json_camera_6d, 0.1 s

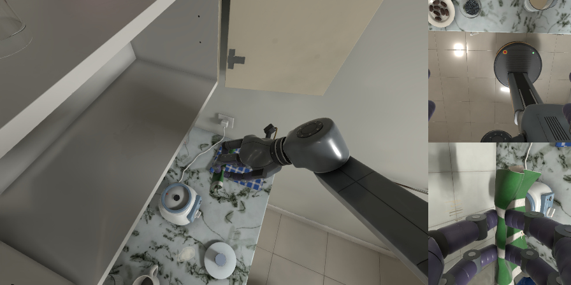R 27 62 567, -63 23 74, 71 55 43, 1, tips 22 -7 176, 22 13 175, -22 11 174, -22 -9 175. L -8 563 -76, 0 53 85, 37 -78 50, 151, tips 22 88 176, 22 -88 176, -22 -88 176, -22 88 176. Camera 1852, 0 -53 -85
{"right": {"position": [0.027, 0.062, 0.567], "rotation": [0.314, -0.801, 0.510, 0.711, 0.554, 0.433], "gripper": 0.001, "thumb": [0.022, -0.007, 0.176], "index": [0.022, 0.013, 0.175], "middle": [-0.022, 0.011, 0.174], "ring": [-0.022, -0.009, 0.175]}, "left": {"position": [-0.008, 0.563, -0.076], "rotation": [-0.927, -0.319, 0.196, 0.375, -0.783, 0.496], "gripper": 0.151, "thumb": [0.022, 0.088, 0.176], "index": [0.022, -0.088, 0.176], "middle": [-0.022, -0.088, 0.176], "ring": [-0.022, 0.088, 0.176]}}

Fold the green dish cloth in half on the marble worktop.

{"right": {"position": [0.031, 0.094, 0.609], "rotation": [0.298, -0.806, 0.512, 0.699, 0.549, 0.457], "gripper": 0.000, "thumb": [0.022, 0.024, 0.156], "index": [0.022, -0.029, 0.149], "middle": [-0.022, -0.029, 0.150], "ring": [-0.022, 0.031, 0.149]}, "left": {"position": [-0.008, 0.563, -0.076], "rotation": [-0.927, -0.319, 0.196, 0.375, -0.783, 0.497], "gripper": 0.151, "thumb": [0.022, 0.088, 0.176], "index": [0.022, -0.088, 0.176], "middle": [-0.022, -0.088, 0.176], "ring": [-0.022, 0.088, 0.176]}}
